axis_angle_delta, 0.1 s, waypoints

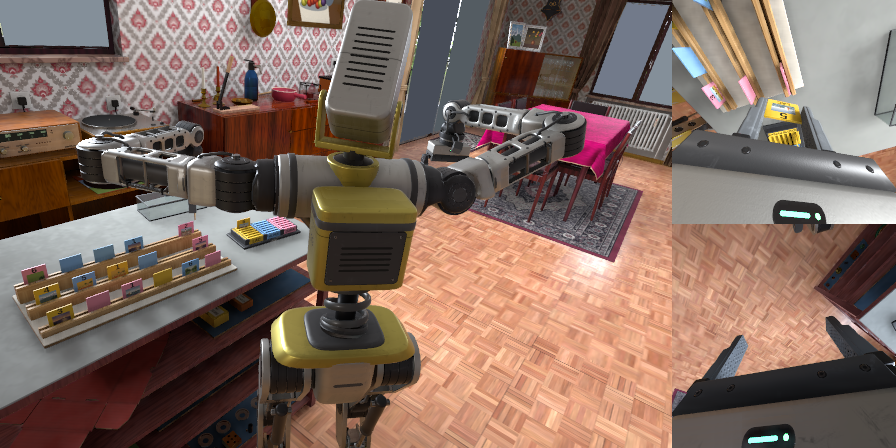R 350 -356 270, 0 0 -100, 0 100 0, 110. L 439 352 148, 4 0 -100, 99 9 4, 47. Base. Camera -728 207 684, 87 -21 -44, -19 -98 10

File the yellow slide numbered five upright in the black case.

right position: 0.1 0.1 0.0
left position: 0.9 -1.8 0.0; rotation: 0.02 -0.04 1.00 13.6; gripper: 4.3
base: 0.0 0.0 0.0
